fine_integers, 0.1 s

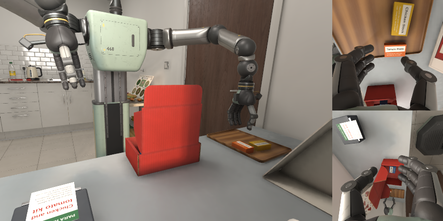R 503 -254 1104, 22 16 -96, -97 8 -21, 45, tips 0 -32 144, 23 31 146, 0 31 146, -23 31 146. L 616 372 929, 5 -1 -100, 98 -18 5, 59, tips 0 39 145, 23 -37 147, 0 -38 147, -23 -38 147. Base. Camera 1074 -290 1146, -83 50 -22, 51 86 3
50307,-25387,110439,-19606,20936,-482,4543,0,-3198,14448,2303,3081,14633,0,3115,14620,-2303,3065,14635,61633,37188,92888,23823,19797,513,5934,0,3926,14507,2303,-3744,14681,0,-3778,14686,-2303,-3767,14658,0,0,0

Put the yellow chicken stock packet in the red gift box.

50309,-25423,110430,-19606,20937,-473,4595,0,-3230,14450,2303,3103,14632,0,3135,14618,-2303,3064,14633,65253,42248,92113,23755,19843,621,6013,0,3972,14510,2303,-3780,14685,0,-3815,14689,-2303,-3794,14662,0,-2,-2
